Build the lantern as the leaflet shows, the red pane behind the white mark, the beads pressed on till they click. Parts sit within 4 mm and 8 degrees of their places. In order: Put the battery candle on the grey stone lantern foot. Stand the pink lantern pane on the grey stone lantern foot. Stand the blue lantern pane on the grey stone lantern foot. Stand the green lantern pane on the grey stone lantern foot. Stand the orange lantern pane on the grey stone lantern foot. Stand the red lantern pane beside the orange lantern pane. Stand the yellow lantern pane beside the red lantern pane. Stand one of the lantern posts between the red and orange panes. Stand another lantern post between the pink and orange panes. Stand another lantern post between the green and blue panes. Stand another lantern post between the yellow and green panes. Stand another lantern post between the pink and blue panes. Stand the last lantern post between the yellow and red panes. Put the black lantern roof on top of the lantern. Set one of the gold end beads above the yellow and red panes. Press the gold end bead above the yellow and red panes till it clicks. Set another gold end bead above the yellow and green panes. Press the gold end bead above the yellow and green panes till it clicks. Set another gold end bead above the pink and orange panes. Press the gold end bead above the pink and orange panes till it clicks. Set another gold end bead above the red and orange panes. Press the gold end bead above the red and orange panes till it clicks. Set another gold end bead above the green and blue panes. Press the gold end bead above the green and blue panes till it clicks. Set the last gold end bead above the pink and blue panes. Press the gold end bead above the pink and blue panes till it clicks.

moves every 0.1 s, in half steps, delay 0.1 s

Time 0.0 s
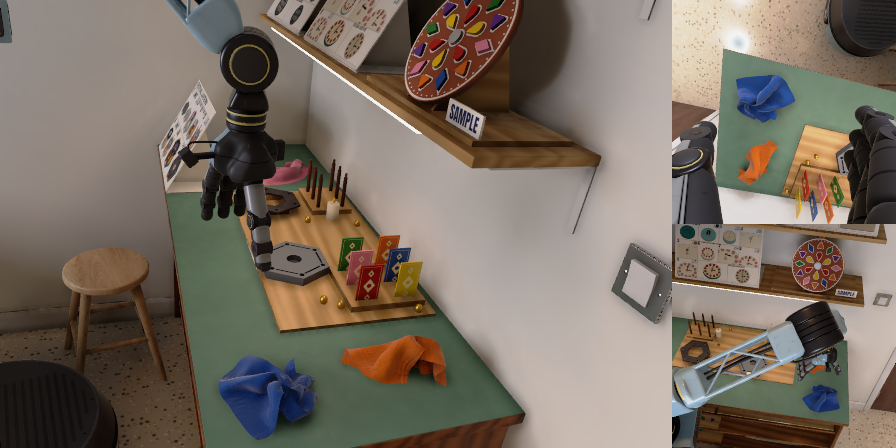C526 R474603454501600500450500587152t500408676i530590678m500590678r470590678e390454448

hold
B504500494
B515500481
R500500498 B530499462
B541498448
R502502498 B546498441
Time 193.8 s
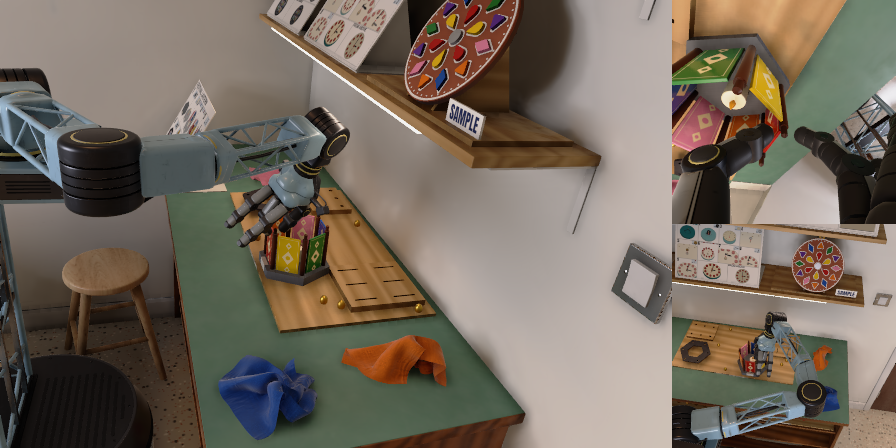C526 R482644541469593520428491431024t500475676i530619662m500522678r470618662e422580445

R484466534497506496500t500491500i500504496m500509500e506478507
R470480561494512493500t500489500m500511500r500502499e511478512
R458494584492516489500t500489500m500510500e518474521
R453506599489518488500m500507500e526470529
R455514603489518488500r500501499e537468543
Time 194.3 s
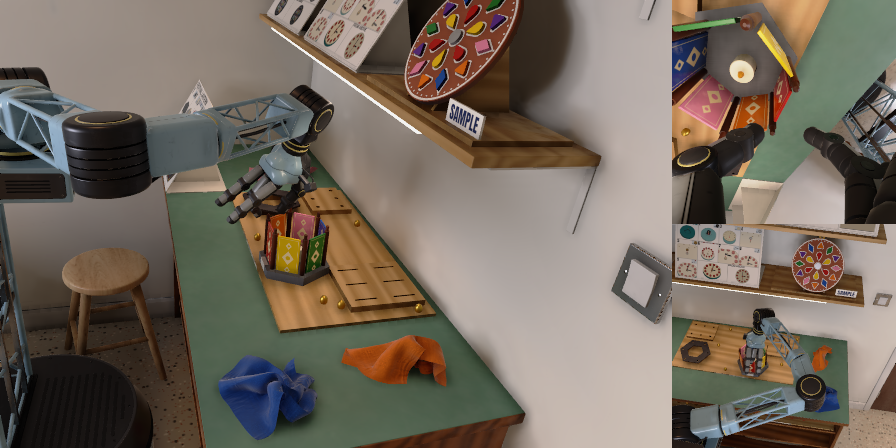C526 R474639558478596517421493439050t500462676i530624657m500536678r470623659e425572449

R462524604490518490500r500502498e545474552
R466530605490516490500e554478565
R468534604492516489500e558486574
R468534604492514489500e557482578
R470532604492514491500r500503497e559484588
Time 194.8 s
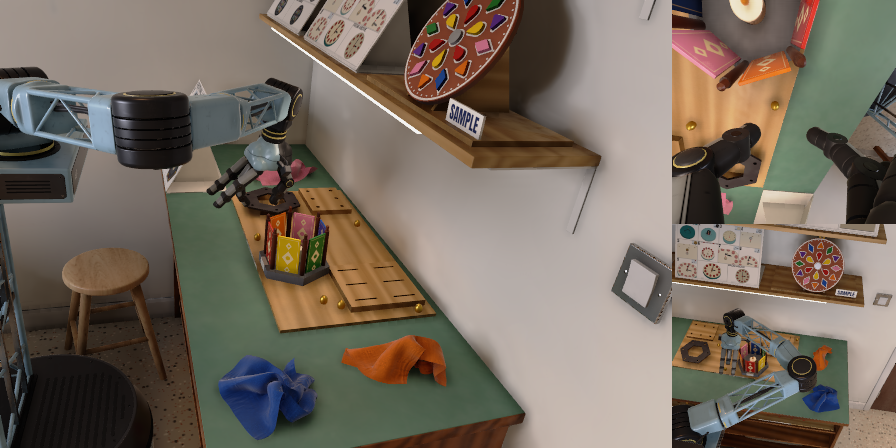C526 R466646581488599511413495451054t500460676i530624657m500537678r470623659e436567462

R470530606492512491500e558486594
R471528608494512493500e555490603
R470524606494512493500e553494610
R473520608493512493500e550494616
R473516609493510495500e545496622
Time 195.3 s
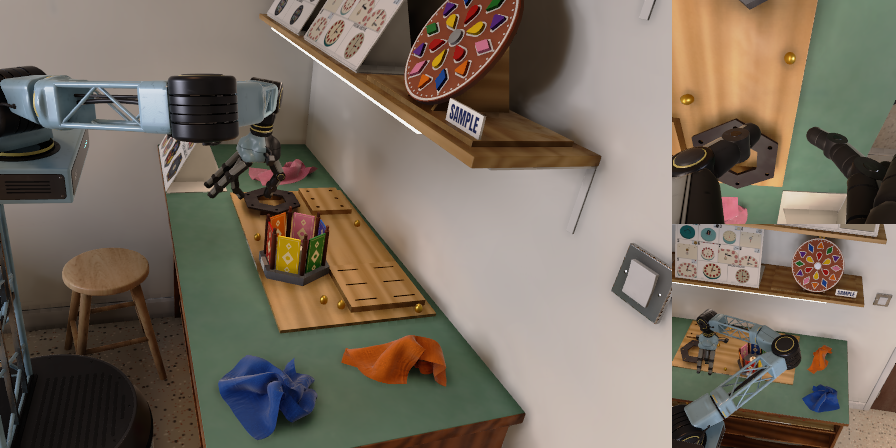C526 R459653608495600505408497462054t500460676i530624657m500537678r470622659e450563488

R475512607493508497500e537496623
R475508601495506497500e529500614
R479508586496506499500e522504598
R483510567498504498500e515506573
R491512538
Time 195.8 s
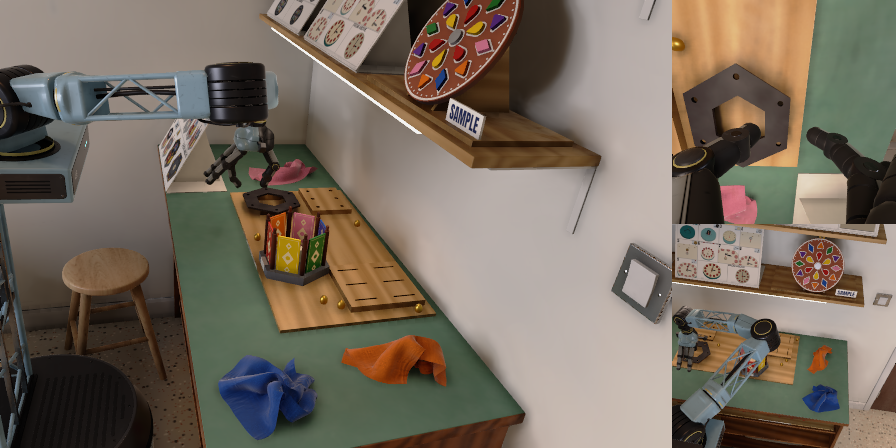C526 R453656633497600500405497468054t500460676i530624657m500537678r470622659e459563518

R495514517500500498500
R499508504500500500500
hold
hold
hold
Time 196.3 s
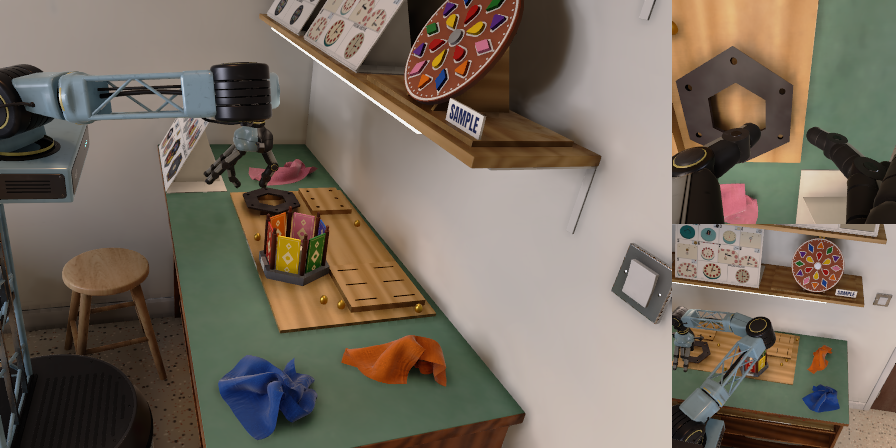C526 R452658636497600499405497469054t500460676i530624657m500537678r470622659e460564524

R500500500
R502502500
R506506499
R512514498500498500500
R510524498
R504532499
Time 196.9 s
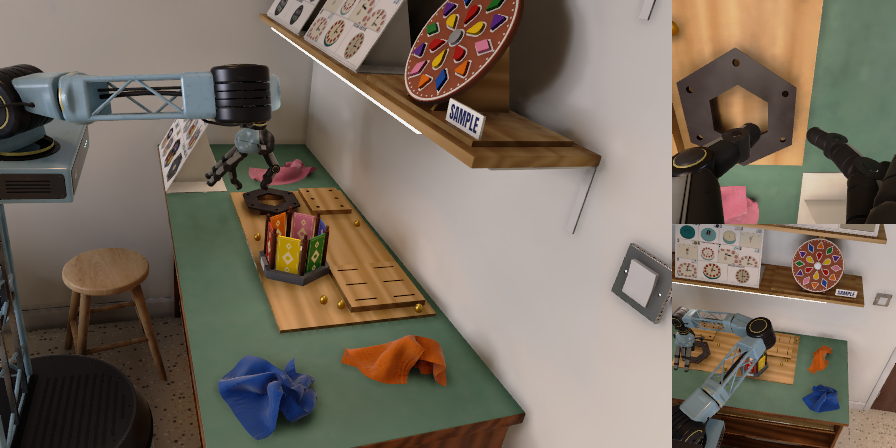C526 R454660636497600499405497468054t500460676i530624657m500537678r470622659e461565524

R500540500
R500546500t500502500m500498500r500502498e505528503
R500540500t500506500m500495500e504530501
R500528500m500495500
R500516500t500506500m500495500
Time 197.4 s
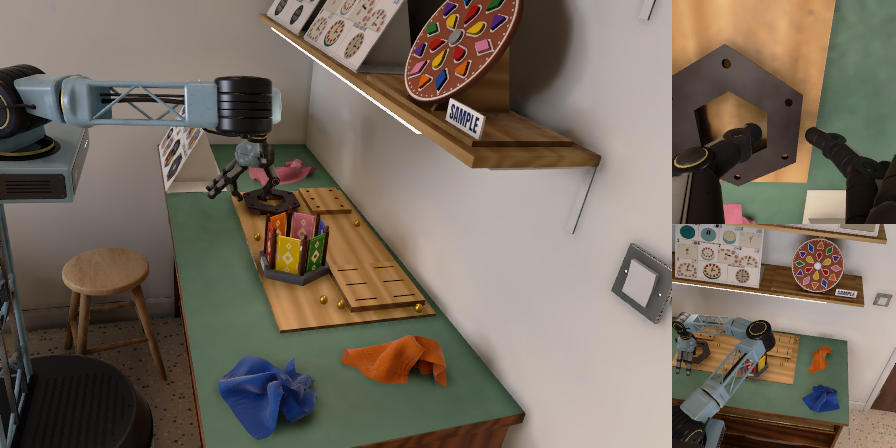C526 R454670636497600499405497468046t500464676i530624657m500534678r470621660e462572525

R500510500t500506500m500495500
Rt500506500m500495500
Rt500506500m500495500
Rt500501500m500499500
R500500500t500507497i500497503m500488496r500502498
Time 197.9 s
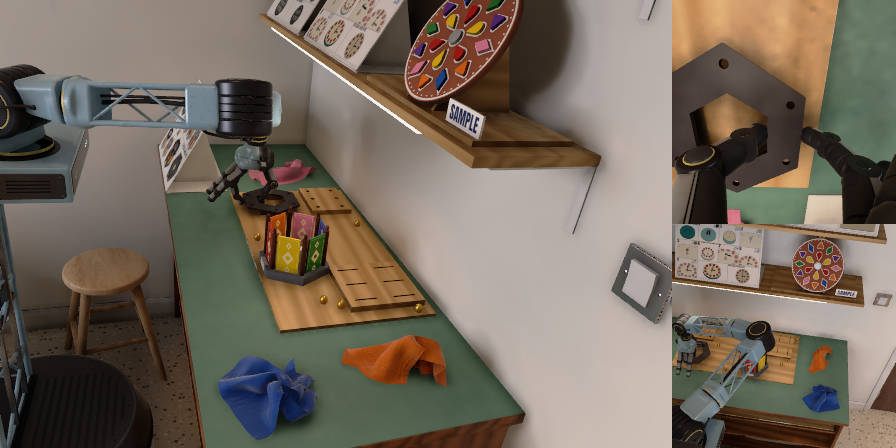C526 R454672636497600499405497468037t500469677i530624657m500530679r470621660e462572525

Rt500514495i500494505m500477492r500498501
R500494498t500520493i500493506m500470488r500494505
R500482498i500492506r500493506
R503462485i500492506m500471489r500494504
R511444465i500492506r500495503
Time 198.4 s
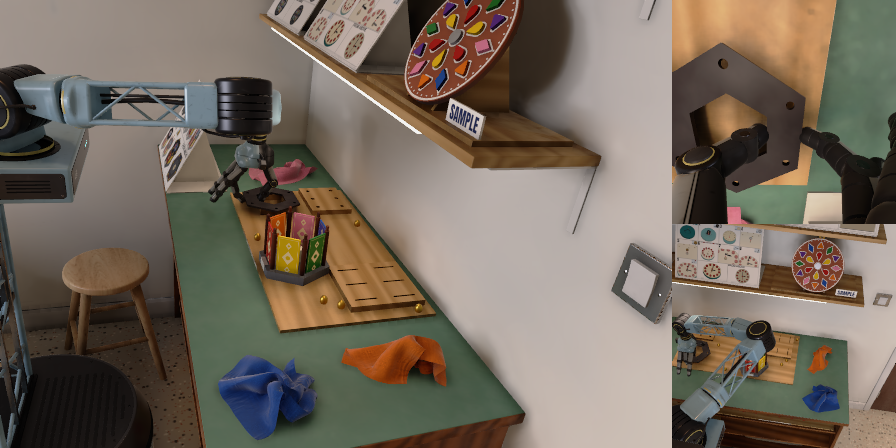C526 R454670636497600499405497468033t500471676i530616664m500527677r470613666e462571525

R519432441i500492505r500495503e483456436
R523428424i500492505r500493504e477458417
R525432413i500492505r500492505e472458410
R526434407i500492505r500493504e466460405
R523440403i500492504r500495503e463464406
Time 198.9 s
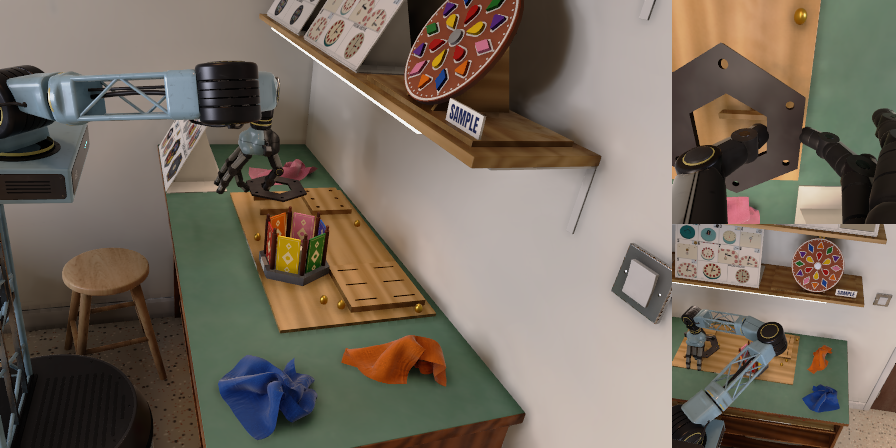C526 R460651616498600500405498468033t500471676i530603672m500527677r470602673e455559503

R523444402i500493503e458468404
R525448399e455472407
R524454397i500496502r500499500e451478408
R526462397e447482411
R529472392e446488415
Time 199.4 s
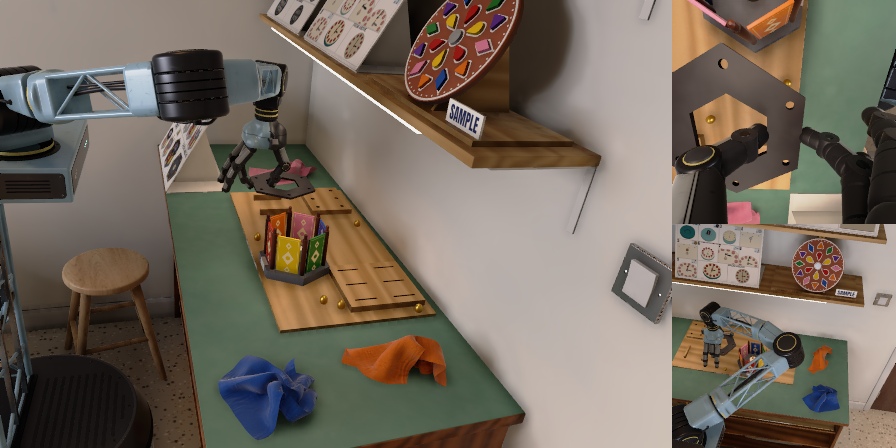C526 R465640593498600500405498468033t500471676i530596676m500527677r470599675e446553484

R531482392r500497501e444492415
R533490391e443496418
R536498393r500496502e447506427
R536504395e447510431
R534512405e454512442
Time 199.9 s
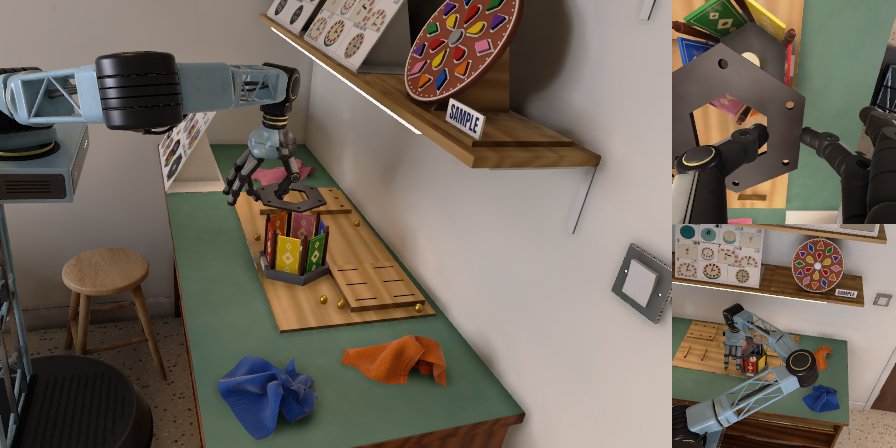C526 R475637563497600500405497467033t500471676i530594677m500527677r470595676e429553459

R527516421e462512455
R518518447
R509520472
R504516491
hold
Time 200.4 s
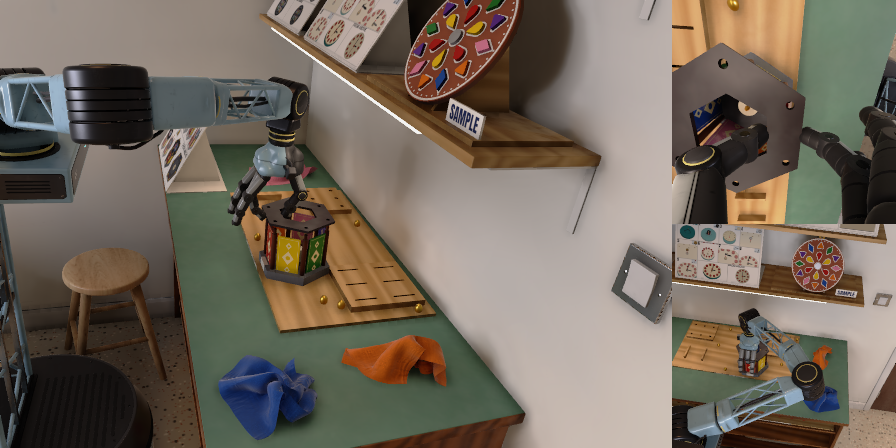C526 R479641551497600500405497468033t500471676i530594677m500527677r470595677e423556452

hold
hold
R498502500500500498500
R498506502501500496500
R498508502
R500508500
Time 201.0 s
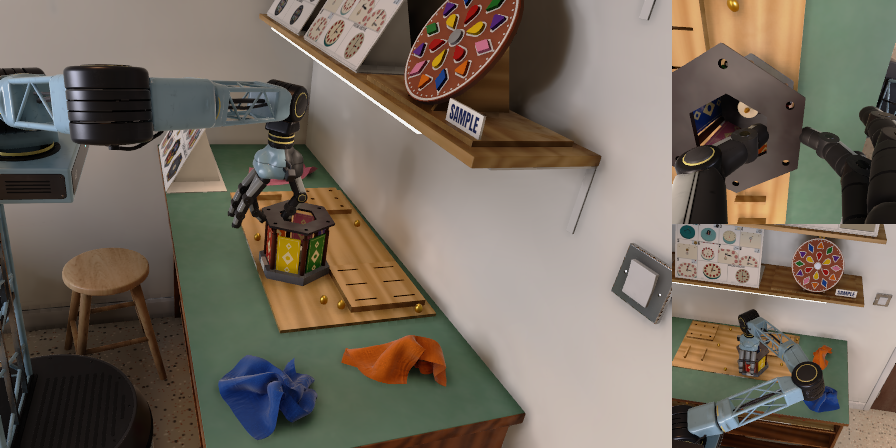C526 R479642551499600499405498468033t500471676i530594677m500527677r470595677e423556452

R502508500
R500510500
R500510500
R500510500
R500508500
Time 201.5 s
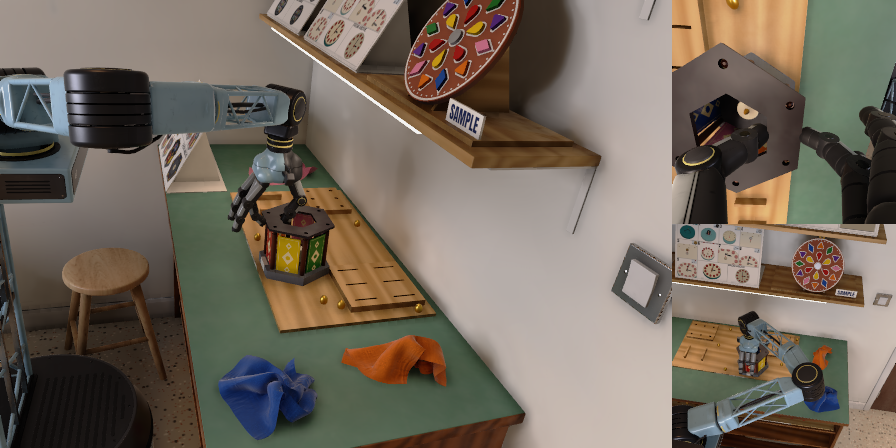C526 R479645551499600500405499468033t500471676i530594677m500527677r470595677e424558452

R498508500
R498506500
R500504500
hold
hold
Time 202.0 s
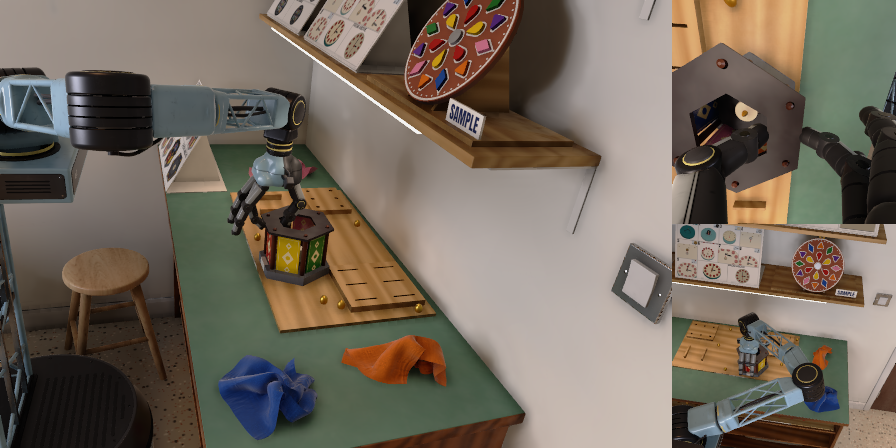C526 R479646551499600500405499468033t500471676i530594677m500527677r470595677e424558452

hold
R500500500t500510497m500485496
Rt500499500m500499500
R500502500m500501500
hold
Rt500500499
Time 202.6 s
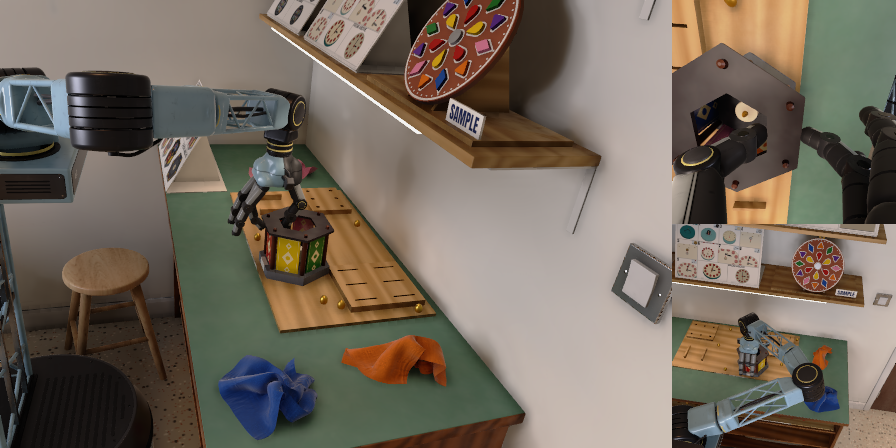C526 R479647551499600500405499468038t500468676i530594677m500530678r470595677e424558452

Rt500499500m500500499
R500496500t500495500i500502499m500504500r500502499
R500492500t500491500i500515492m500509500r500516491
R500484500i500520489r500517491e498496498
R502474498500498500500t500495500i500522486m500505500r500516490e496492499
R514462487500496500500i500516489m500501500r500515489e494488499
R529454474500492500500t500502500i500512490m500499500r500514489e489484494
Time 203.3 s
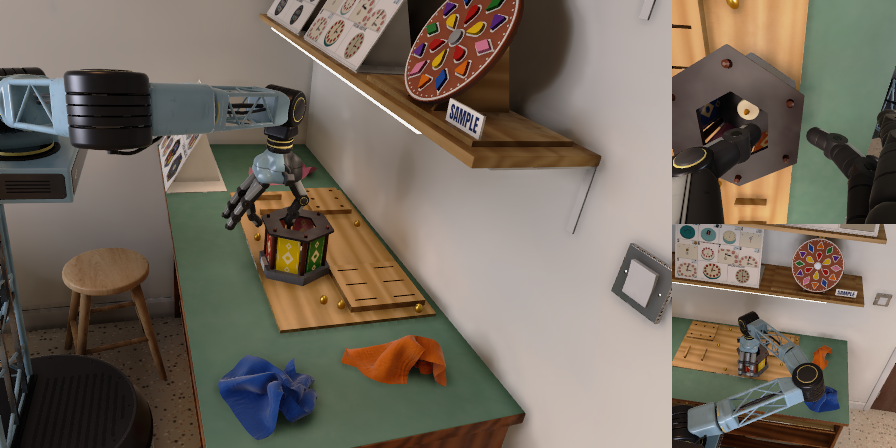C526 R479644551499600500406499467054t500460676i530613667m500538678r470611668e423557451

R554460454500484500500t500506500i500507494m500495500e488494490
R575474436500478500500t500509500m500492500e489506488
R585494426500470500500t500511500m500489500e493520487
R585512424500466498500t500502500m500498500e500530490
R576542432500466498500t500508498i500501499m500489497r500498502e504544491
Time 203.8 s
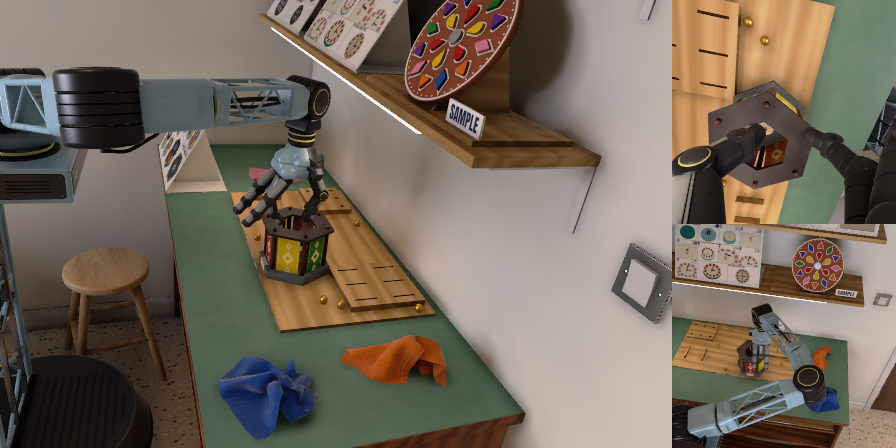C526 R495636537499600500413499450036t500469676i530622660m500529678r470624657e421559449

R569566439500466498500t500502500i500503497m500499500r500500499e509554494
R560586445500468498500t500504500m500497501e512558498
R551590451500472498500m500498500r500501499e510556498
R537586460500478498500t500509498i500500499m500485496r500499500e508554498
R525574471500484498500t500501500i500504496m500499500r500504496e506546499
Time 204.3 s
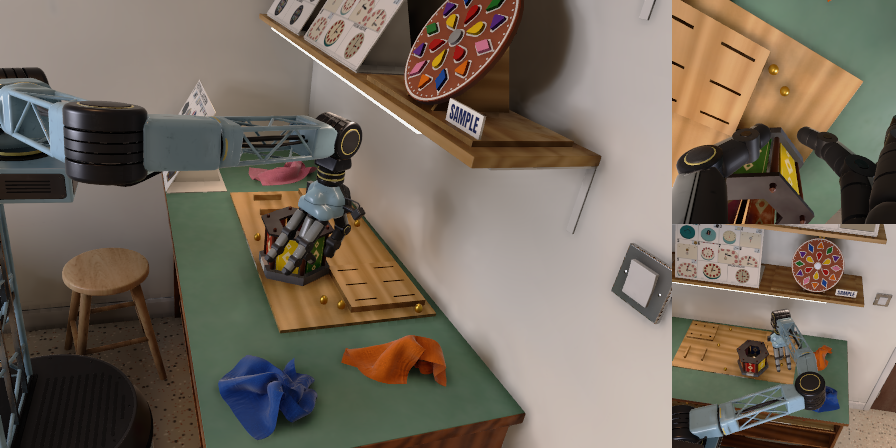C526 R510652523499600501429500430029t500473675i530621660m500525678r470620661e423571448

R513552485t500505499i500503497m500494499r500503497e502530498
R505534495t500497501m500507502r500506494e502520500
R502516500i500505496e502508502
R500508500500498498500m500505502
hold
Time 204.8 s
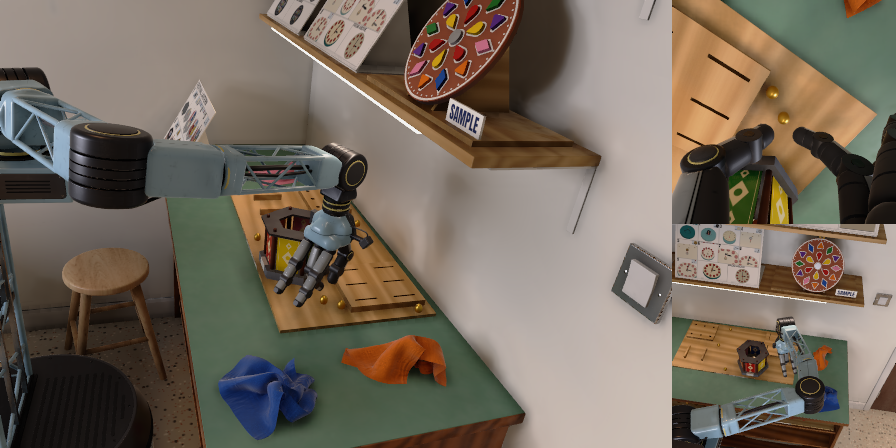C526 R514664519500600500434500425024t500475675i530620661m500523677r470619662e424578448

Ri500504496
hold
R500504500i500503497
R500514498i500504496
R500528498i500503497
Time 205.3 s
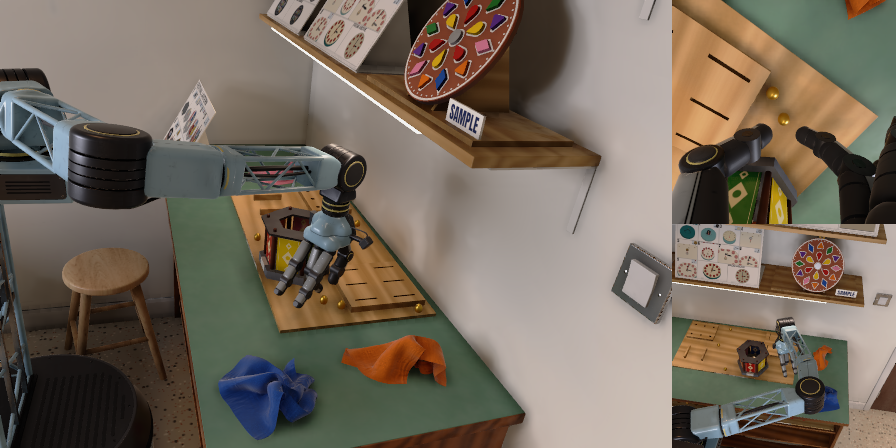C526 R514665519500600501435501424027t500474675i530621660m500524678r470619662e424579447

R500536498i500503497
R498534500
R500528500i500503497
R500520500t500503500i500504496m500496500
R500514500t500504500m500495500
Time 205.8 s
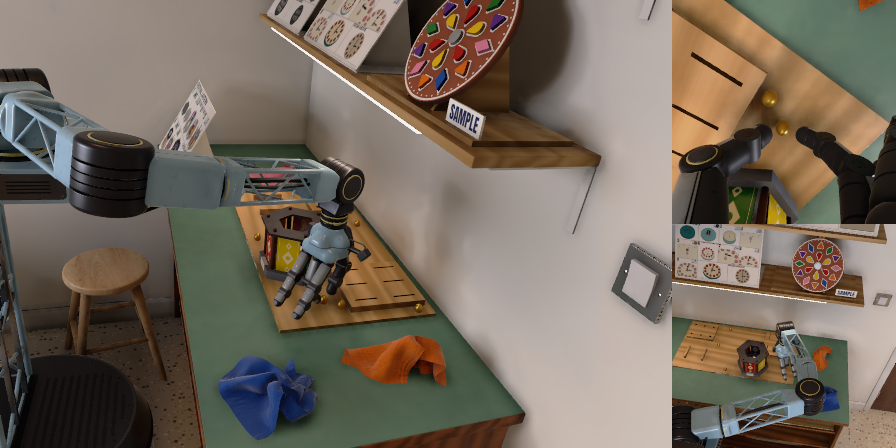C526 R514672518500600501435501424027t500474676i530620661m500524678r470619662e424582448

R500508500m500495500
Rt500504501m500494500
Rt500504501m500495500
R498500500t500504500m500494500
Rt500501499m500498499
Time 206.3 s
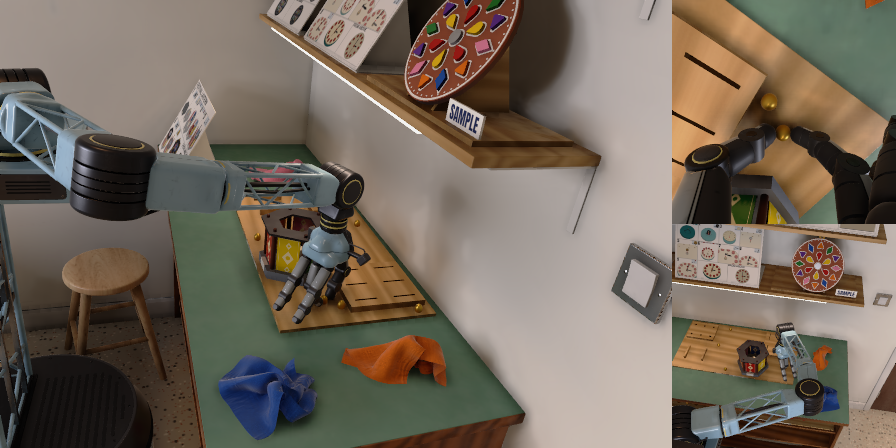C526 R514674518500600501435501424015t500479676i530620661m500517678r470619662e424583448

Rt500504498i500503497m500493497r500504496
Rt500508497i500499501m500488495r500501500
Rt500510496i500495504m500485494r500496503
R500490500i500493505r500494505
R500470500t500510496i500493505r500492506e500490500
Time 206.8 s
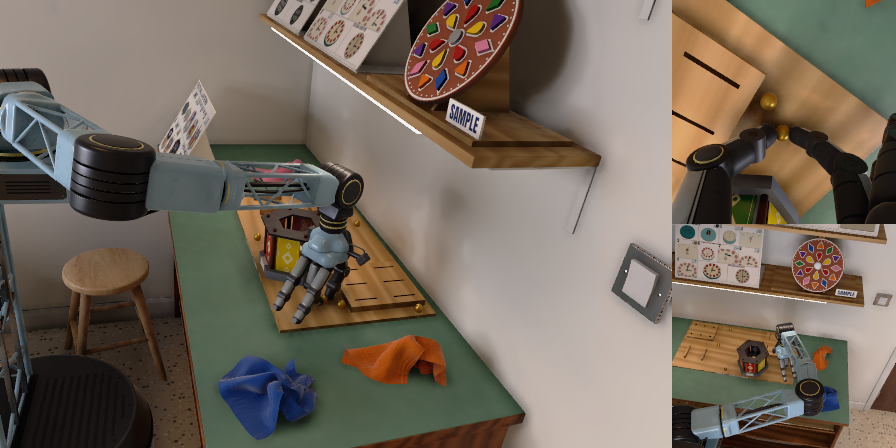C526 R514674518500600501435501424012t500480676i530618663m500515678r470618663e424583448

R496444501i500493505r500492505e495474497
R493420504500502500500i500492505r500494504e496458499
R482406510r500494504e489450494
R469402518r500493504
R454406524i500495502r500495503
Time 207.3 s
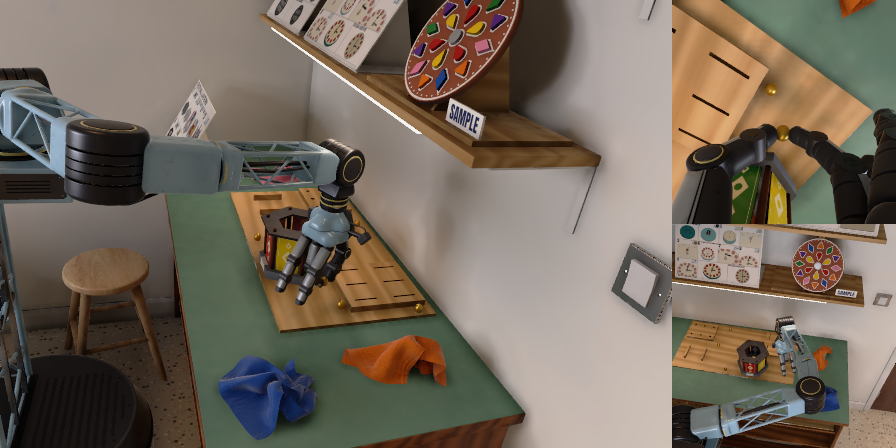C526 R512659519500600500434501425012t500480675i530606671m500515678r470607670e423575447

R445410529
R437420539i500495502r500497501e480452494
R430436549i500494503r500498501e483462495
R424458556e487468498
R420478561i500496502r500497501e495474503
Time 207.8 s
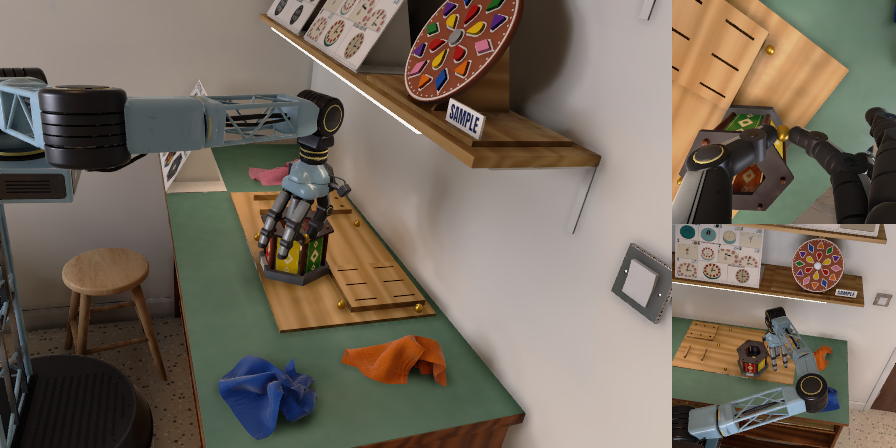C526 R498638528501600500434501425012t500480675i530599674m500515678r470600674e417562444

R426496560e501488504
R441508551e505498505
R460514537r500497501e507504505
R480518520e507510503
R493516507
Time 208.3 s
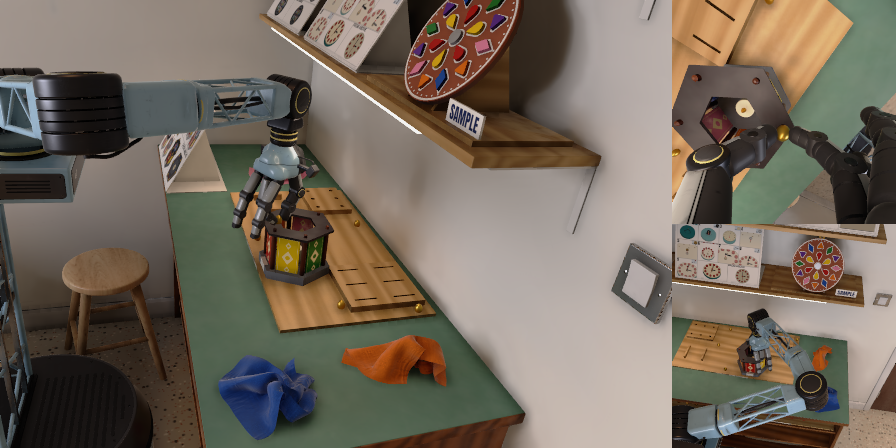C526 R481637541501600500434501425012t500480675i530595676m500515678r470596676e417559445

R498510500
hold
hold
hold
R500504500
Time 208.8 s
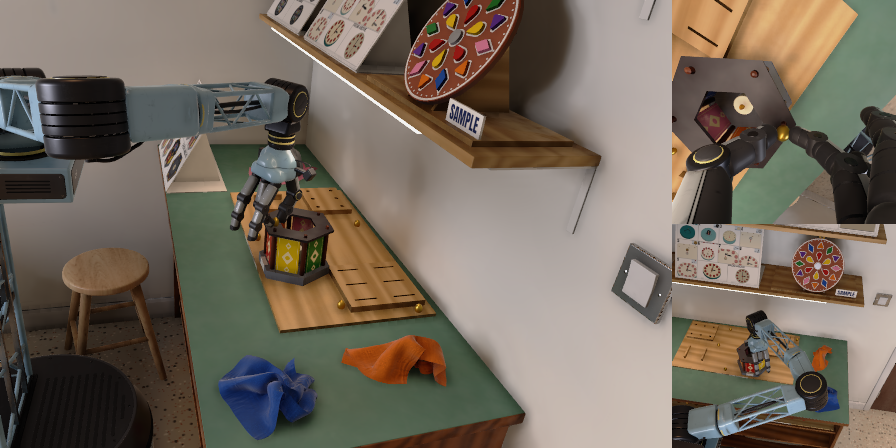C526 R481639542500600500434500425012t500480675i530595676m500515678r470595676e417559445

R500508500
R502512500
R500512500
R500512500
R500510502
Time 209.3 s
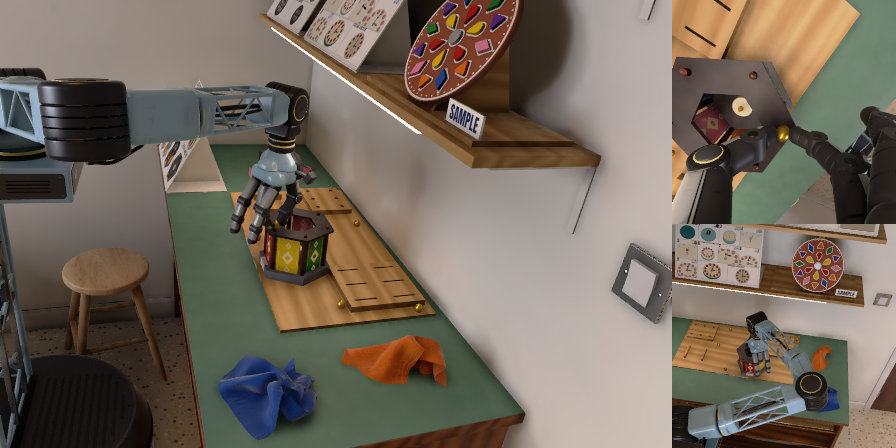C526 R481641541500600500434500425012t500480675i530595676m500515678r470595676e417560445

R500508502
hold
hold
R500500498
hold
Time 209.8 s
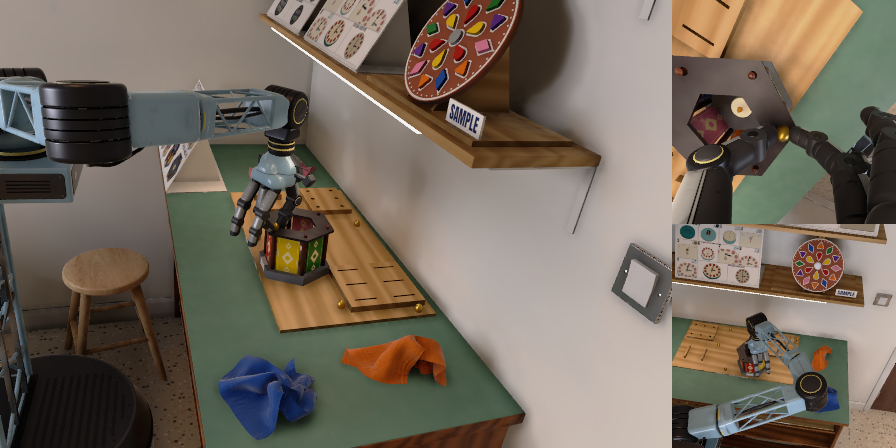C526 R481642542500600501434500425011t500480675i530595676m500515678r470595676e418561445

R500500500
Rt500507498m500489496
R500498500t500502499m500496499
R500496500t500499500m500501500
R500496500
R500496500t500499500m500501500
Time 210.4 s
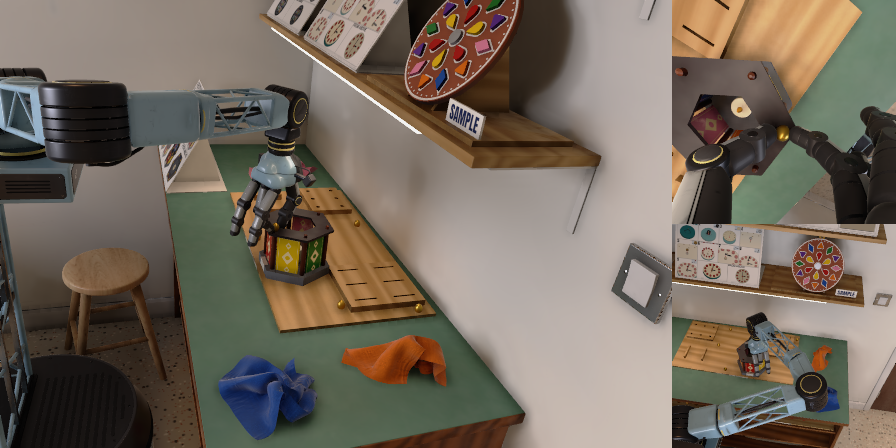C526 R481642542500600501434500425014t500479676i530595676m500517678r470595676e418561445

R500496500
R500494500t500497500m500503500
R500490502t500496499m500504499
R500486500t500497500i500502499r500502499
R500484500i500515492m500503500r500515492
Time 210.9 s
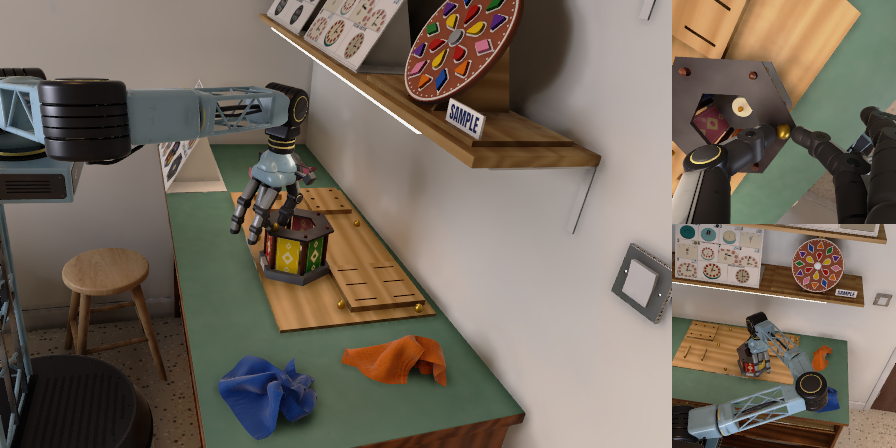C526 R481641542500600501434500425019t500477676i530595676m500519678r470595676e417560445

R500484500t500501501i500529481m500499501r500529481
R500488500t500504500m500496500
R500494500t500505500i500516488m500495500
Rt500505500m500495500
R500502500t500505500m500495500
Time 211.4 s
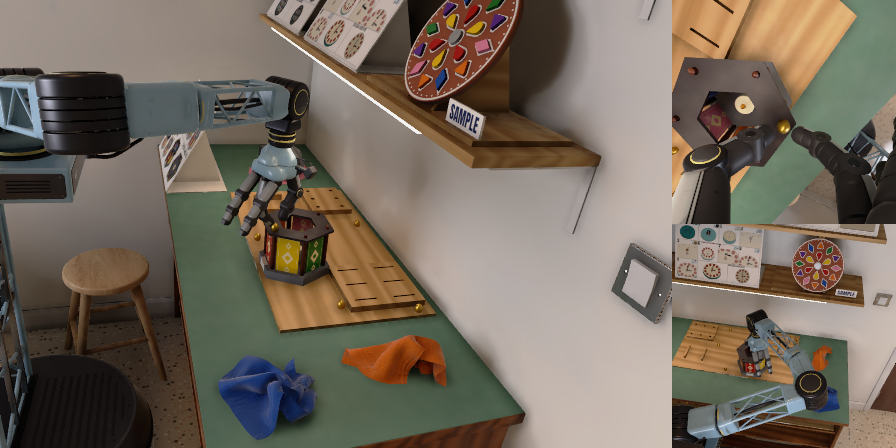C526 R481638542500600501434500425016t500478676i530624657m500517678r470623658e417558445

R498504500t500505500m500495500
R498506500t500505500m500495500
R500510500t500505500m500495500e504512501
R500516500t500505500m500495500e504516499
R500520500t500505500m500495500
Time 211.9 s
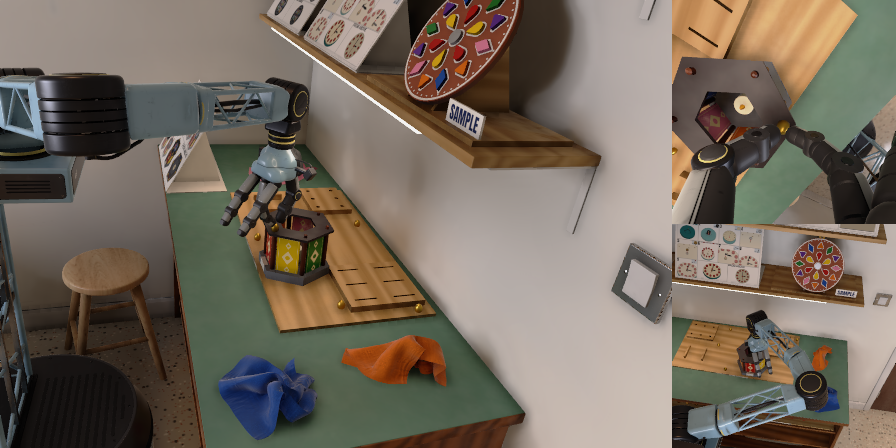C526 R481639542500600500434500425002t500485676i530625657m500510678r470624657e417560445

R498522500t500504498m500494497
R500524500t500504498i500498502m500493497r500497503
R500526500i500497503r500496504
Ri500496503r500495504
Rr500495504
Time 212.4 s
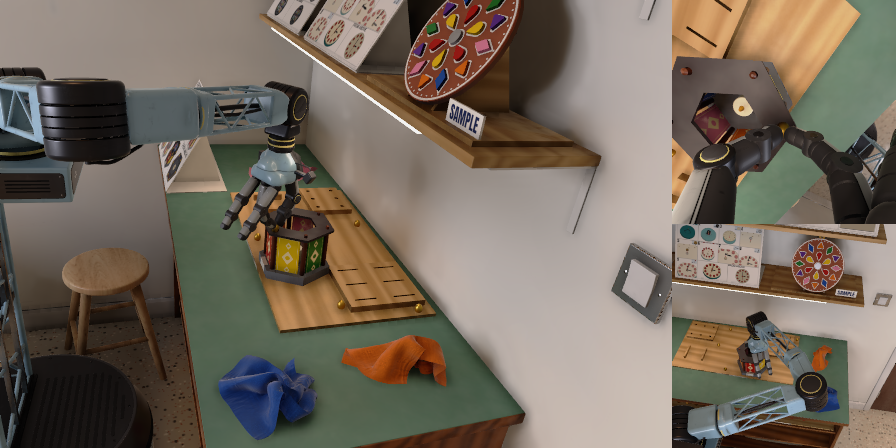C526 R481641542501600501434501425000t500486675i530623659m500510677r470622660e417560445

hold
Ri500497502
hold
R500516500t500502500i500499501m500496499
R500502500t500501500i500502499m500499500
R502490500t500499500m500501500
R502480500t500499500i500501499
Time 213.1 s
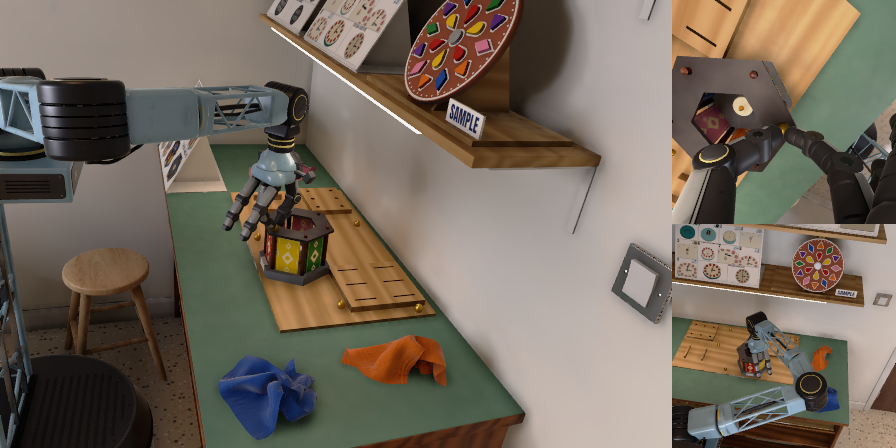C526 R481640542500600501434501425001t500486675i530620661m500510677r470618663e417560445

R508476488500492500500t500498500m500501500e496494499
R522478467498482500500t500495500i500502498m500506500r500503497e490502490
R540492443500470500500t500491501i500503497m500510501r500505496e487518484
R559506427500456500500t500489501i500504497m500511501r500506495e489526484
R568522423500446500500t500492501m500508501e493536485
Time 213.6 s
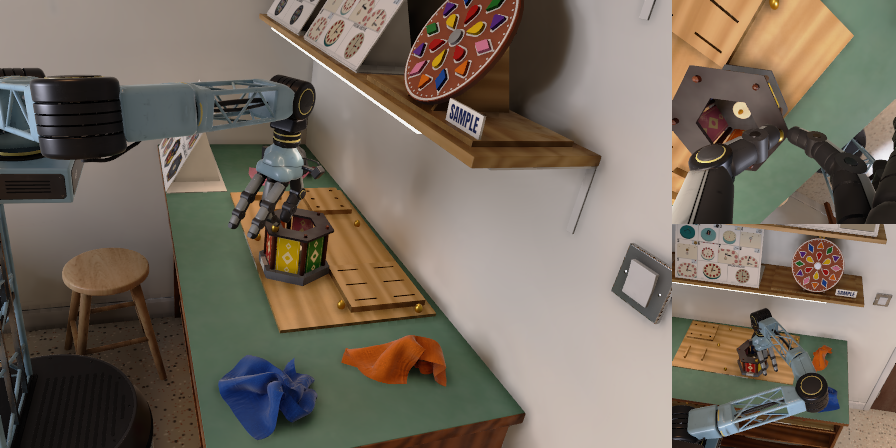C526 R487636534500600500446500416014t500480675i530622659m500517678r470621660e415562442

R576536430500442500500m500505500e505540495
R580550443500442498500r500502499e517546505
R586564460500442498500e529552514
R588570472500444498500e540556525
R588574480498446498500
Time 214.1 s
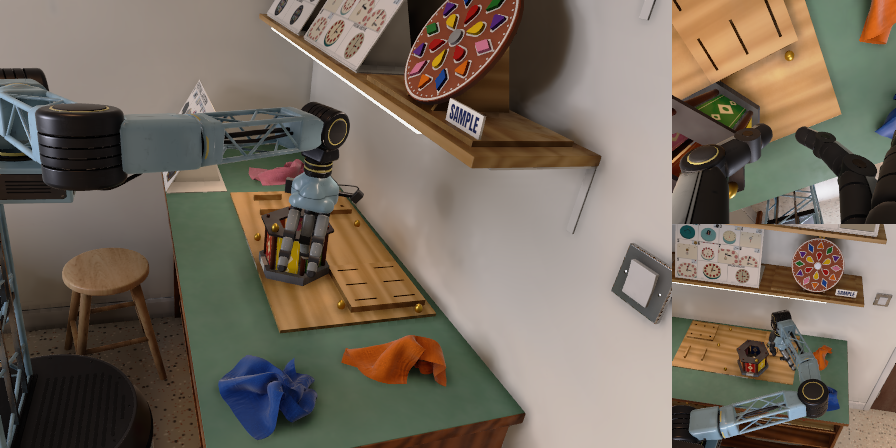C526 R504646520499600501489501401026t500474676i530625657m500524678r470625657e418571443

R580570484498450498500
R567560490499456496500
R547548492499468496500
R528532496499484496500
R512520500500494498500
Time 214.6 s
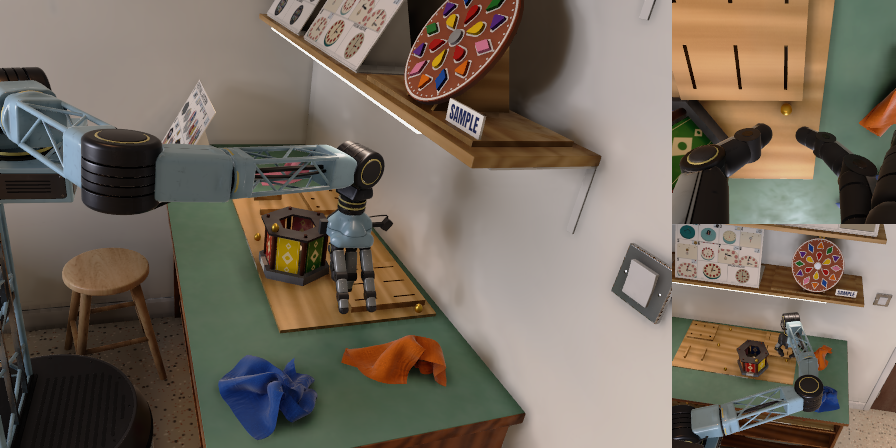C526 R523663515499600500531501405027t500474676i530624657m500524678r470625657e428582451

hold
hold
hold
R502510502
R504522501
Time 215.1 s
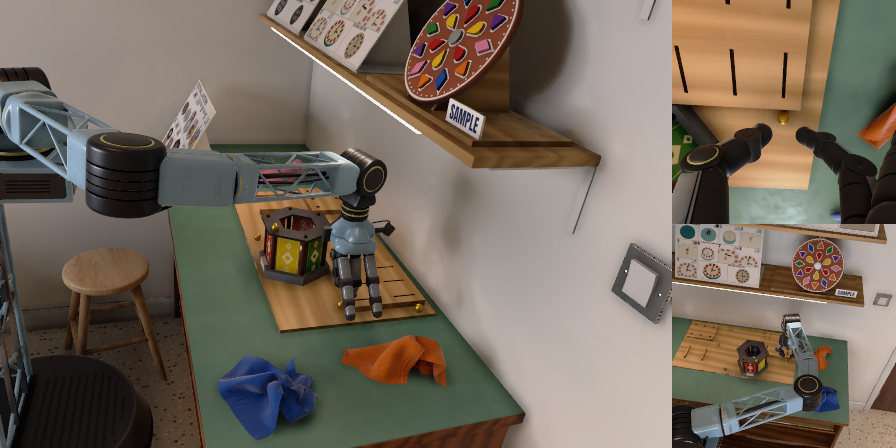C526 R524664515500600500532500405027t500474676i530624657m500524678r470625657e428583451

R502532502
R500534500e502524500
R500532500
R500528500t500502500m500499500
R500518500t500506500m500496500
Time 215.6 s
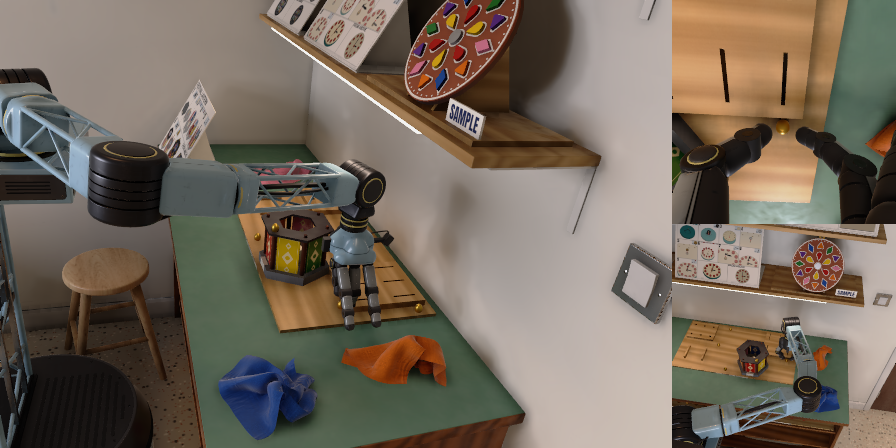C526 R525672515500600500532500405027t500474676i530624657m500524678r470625657e429588452

R498512500
Rt500506500m500496500
Rt500506500m500496500
Rt500506499m500496500
Rt500506499m500495500
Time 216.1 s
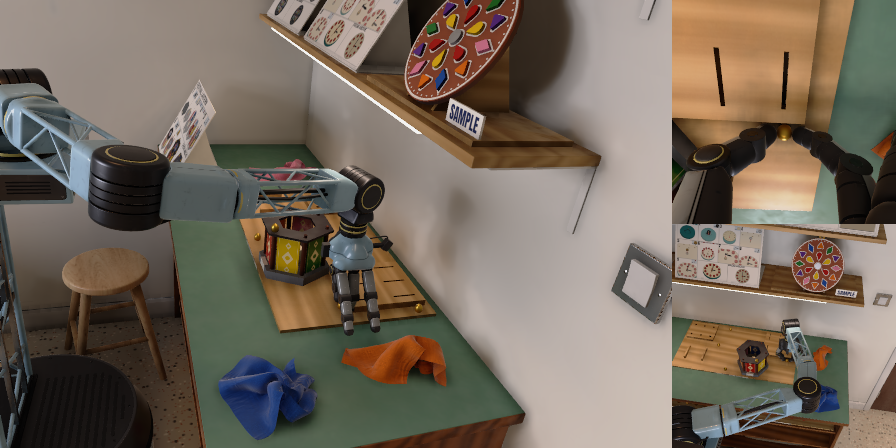C526 R525674515500600500532500405016t500480676i530624657m500520678r470625657e429589452

Rt500503499m500496499r500499501
Rt500506497i500497503m500491496r500496504
Rt500509496i500493506m500485494r500493506
R500498500i500491508r500492507
R500480500t500510496i500492506r500490508
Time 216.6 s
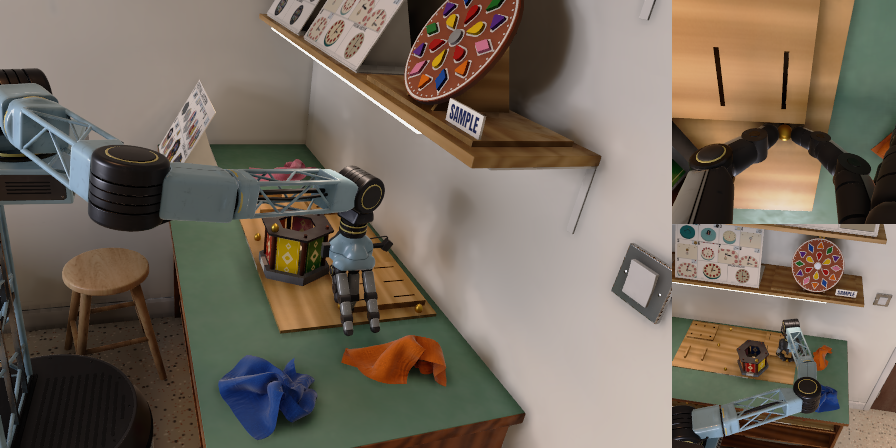C526 R525674515500600500532500405013t500482676i530622660m500518678r470621660e429589452

R498458502i500492506r500493505
R485434507i500493505r500494504
R469420517e485460487
R454410524r500495503e475454478
R443410532500500500500i500501499r500494503e478452482
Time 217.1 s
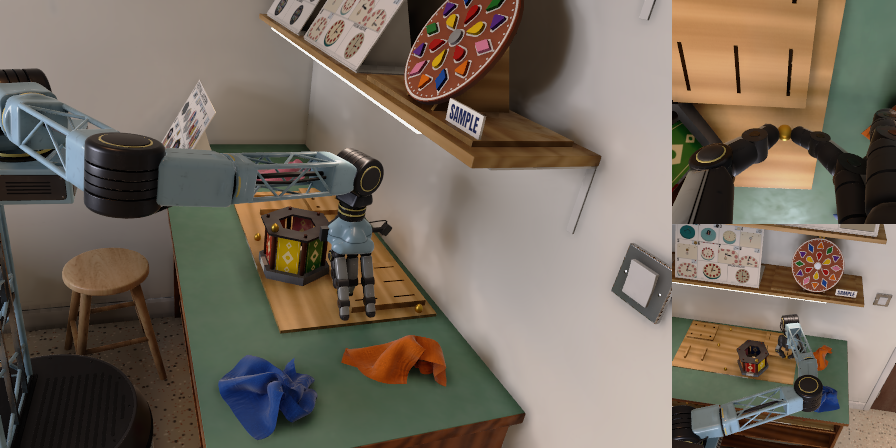C526 R522663517500600500532500405012t500482676i530607671m500518678r470609669e427582450

R440410539e481444487
R440416545r500495503e487450495
R444424554r500494503e492456500
R445442562e499464506
R453468562e509478513
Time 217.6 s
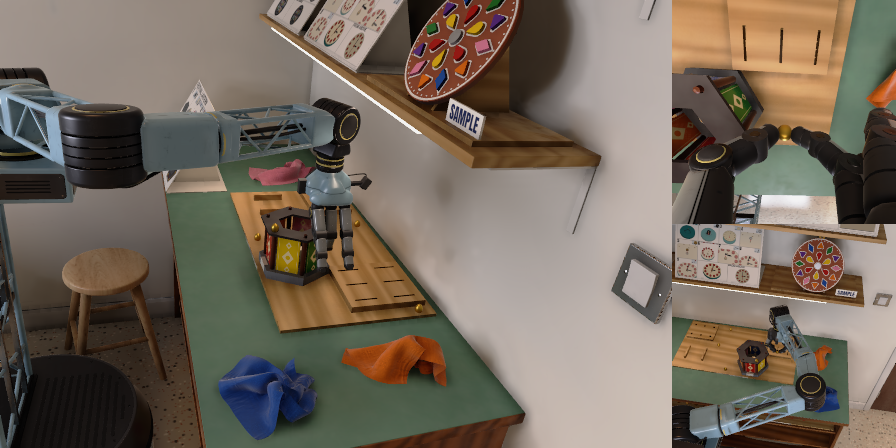C526 R507641527501600500532499405012t500482676i530603673m500518678r470602673e422569447

R464492556t500509497m500485494r500496501e513494514
R481508537
R491514518
R498512502
R500506500
